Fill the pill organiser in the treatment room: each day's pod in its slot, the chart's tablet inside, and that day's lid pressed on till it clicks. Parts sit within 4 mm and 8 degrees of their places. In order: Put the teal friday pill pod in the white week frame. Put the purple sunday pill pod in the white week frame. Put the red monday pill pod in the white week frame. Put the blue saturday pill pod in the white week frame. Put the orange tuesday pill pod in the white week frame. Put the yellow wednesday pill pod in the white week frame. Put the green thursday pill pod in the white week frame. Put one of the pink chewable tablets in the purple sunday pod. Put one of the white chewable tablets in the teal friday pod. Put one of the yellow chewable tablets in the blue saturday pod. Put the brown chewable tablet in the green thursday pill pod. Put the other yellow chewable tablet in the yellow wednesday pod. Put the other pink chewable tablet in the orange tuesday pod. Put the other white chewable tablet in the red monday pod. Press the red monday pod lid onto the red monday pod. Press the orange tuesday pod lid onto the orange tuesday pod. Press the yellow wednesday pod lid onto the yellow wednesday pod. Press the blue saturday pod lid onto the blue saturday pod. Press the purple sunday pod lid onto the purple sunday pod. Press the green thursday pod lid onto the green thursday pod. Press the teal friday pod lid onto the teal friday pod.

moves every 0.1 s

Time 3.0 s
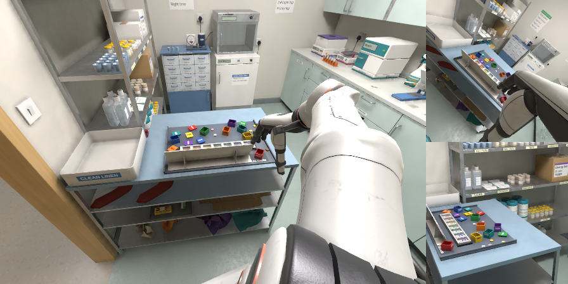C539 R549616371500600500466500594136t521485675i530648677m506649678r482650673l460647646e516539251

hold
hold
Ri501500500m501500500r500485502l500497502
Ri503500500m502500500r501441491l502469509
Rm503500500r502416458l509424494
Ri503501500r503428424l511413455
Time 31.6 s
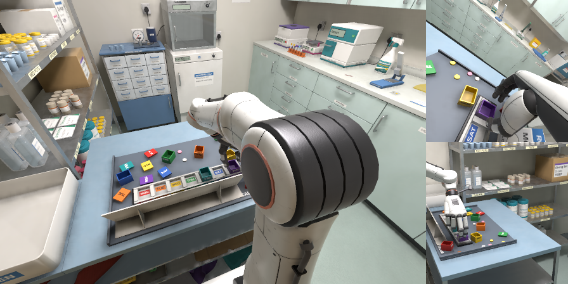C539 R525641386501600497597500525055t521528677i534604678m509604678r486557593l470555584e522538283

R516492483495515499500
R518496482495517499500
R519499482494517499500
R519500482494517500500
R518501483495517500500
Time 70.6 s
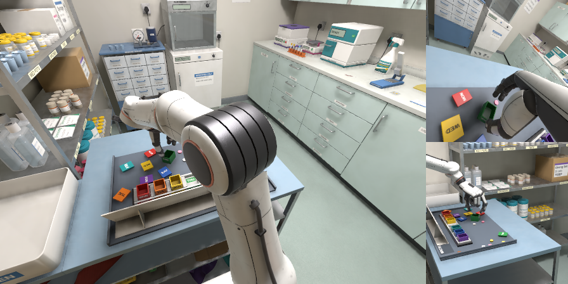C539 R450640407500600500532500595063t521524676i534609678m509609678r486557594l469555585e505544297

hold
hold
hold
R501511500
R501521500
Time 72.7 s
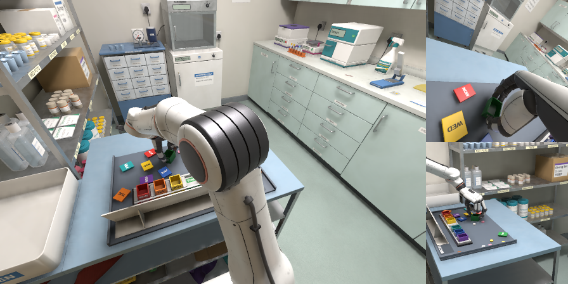C539 R451649407500600500532500595048t522532676i534601678m509601677r486557592l470555582e504545299

Rt500512498r500500496l501501496
Rt500512498m500495499r500500496l501501496
Ri500494499m500494499r500500496
Rr500501496l501501497
Rr500501496l500501497
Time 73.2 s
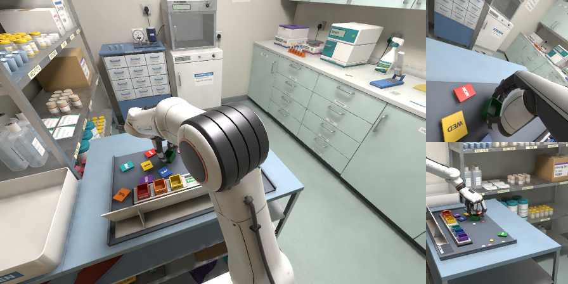C539 R451649407500600500532500595047t521532676i534601678m509601678r486557586l470557577e504545299

hold
R500499499i499494499r500501496l500501497
hold
hold
Rr499502498l500501498
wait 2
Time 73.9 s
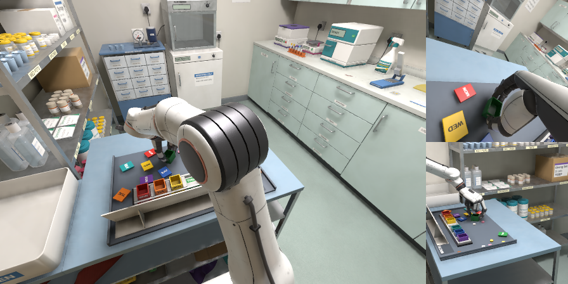C539 R450649407500600500532500595047t521532676i534601678m509601678r486560580l469559572e504545299

R505492494500497500500
R510485488500494500500
R517482482500490501500r500501499
R522484476500486500500
R525485472500485500500
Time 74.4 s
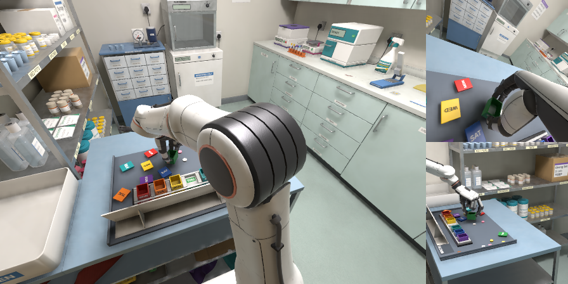C539 R456643400500600500518500598047t521532676i534601678m509601678r486561580l469559572e513540289

R526485471499484500500
R526486471499483500500
R526487471499484500500
R526490471499484500500
R525493472499484500500
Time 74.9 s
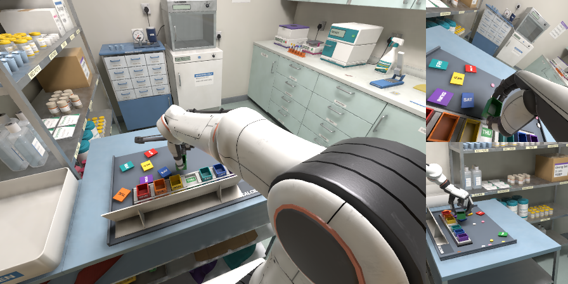C539 R469637385500600500489500599047t521532676i534601678m509601678r486561579l469559572e528537267

R523499475499486500500
R520505478499488500500
R513513485499492500500
R508517492499495500500
R504512497
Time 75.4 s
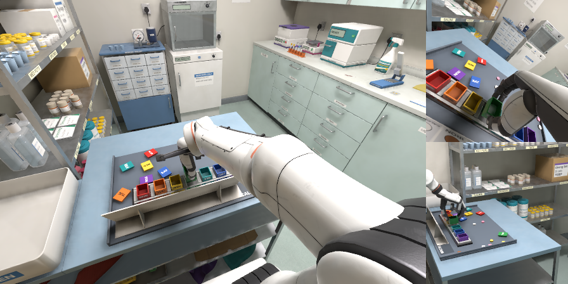C539 R479640374500600501467500594047t521532676i534601678m509601678r486561579l469559572e533538256

hold
hold
hold
hold
R500500499
R500504499
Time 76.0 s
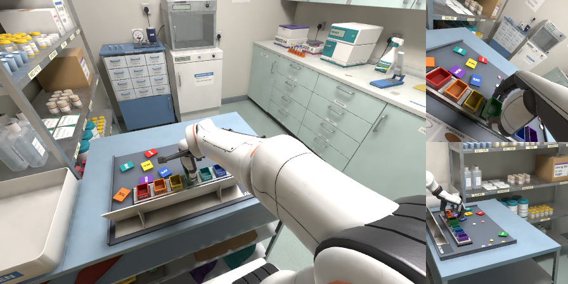C539 R479642373500600500467500594047t521532676i534601678m509601678r486561579l469559572e533538256

R501511499501500501500
R501515500
R501513500
R501509499t500506499i500497499m500497499
Rt500499500i500499500m500499500
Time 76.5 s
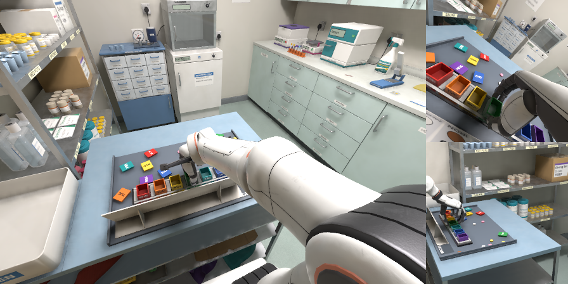C539 R479648373499600500467499594048t521532676i534601678m509601678r486561579l469559572e532538258

Ri500501500m500501500
Rt500499500i500502500m500502500
Rt500498500i500503500m500503500
Rt500497500i500503500m500503500
Rt500496500i500504500m500504500r500500504l501498505
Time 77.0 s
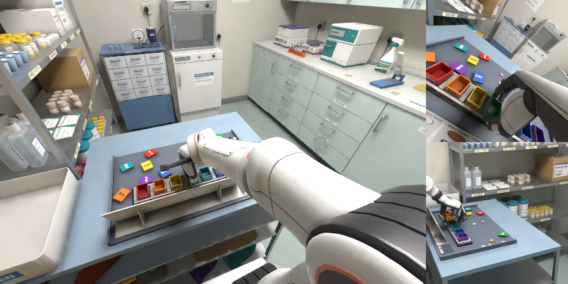C539 R479648373499600501467499594054t521529677i534604678m509604678r486561579l469559572e532538258

Rr500498505l500498504
Rr500497510l501497508
Rl500499505
Rr500500505
Rr500500503l501500502
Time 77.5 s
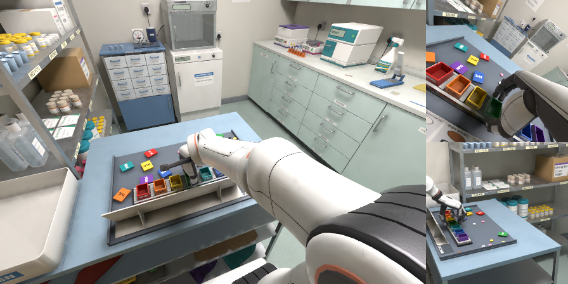C539 R479648373499600501467499594060t521526677i534607678m509607678r486558590l469556580e532538258

Rr500500503l501500502
Rl501500502
Rr500499502l500500503
hold
hold
R500500501
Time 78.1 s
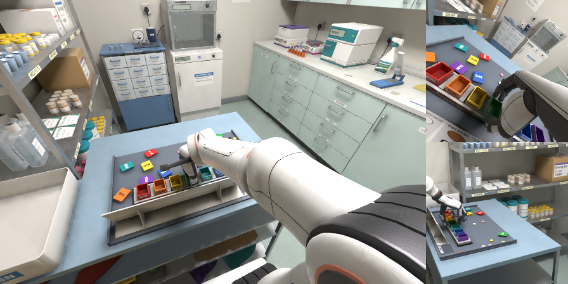C539 R479648373499600501467499594060t521526677i534607678m509607678r486557594l469556584e532538258

hold
hold
hold
R500491500
R499483502
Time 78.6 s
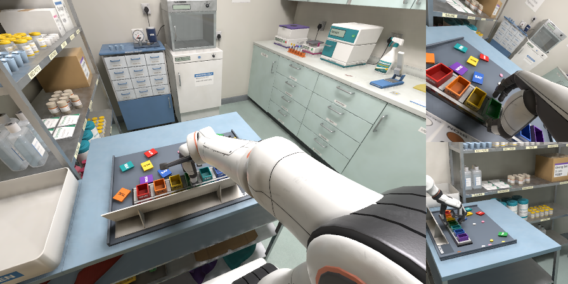C539 R479646373499600501467499594060t521526677i534607678m509607678r486557594l469556584e532538258

R498480506
R497485510
R495492515
R495498516
R497500510
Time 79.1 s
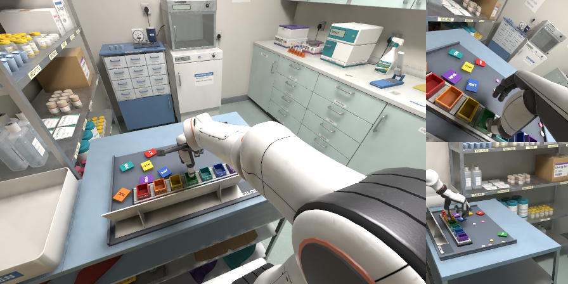C539 R477640379500600500467500594060t521526677i534607678m509607678r486557594l469556584e530537262

R499500503
hold
hold
R501499500t501500500i500501500
Rt522508501i501515500m500507502r500500502
Rt559538490i503545495m500529504r499500524l501499509
